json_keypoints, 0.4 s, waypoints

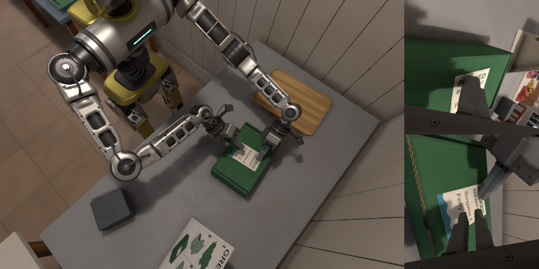R 514 4 127, 75 16 -64, 63 14 77, 11. L 598 30 95, 2 -71 -70, 1 -70 71, 0. Base. Camera 578 -301 926, -24 30 -92, 79 62 0
{"right": {"points": [423.8, -15.4, 204.0, 504.2, 1.5, 115.1, 523.6, 5.8, 138.9]}, "left": {"points": [595.2, 115.3, 178.5, 597.7, 22.5, 101.7, 597.4, 36.5, 87.4]}, "base": [0.0, 0.0, 0.000]}

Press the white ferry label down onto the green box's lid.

{"right": {"points": [481.7, -12.3, 177.5, 560.4, 4.5, 87.2, 580.3, 8.7, 110.6]}, "left": {"points": [595.4, 115.1, 172.4, 598.1, 23.3, 94.6, 597.7, 37.4, 80.5]}, "base": [-0.2, 0.1, 0.000]}
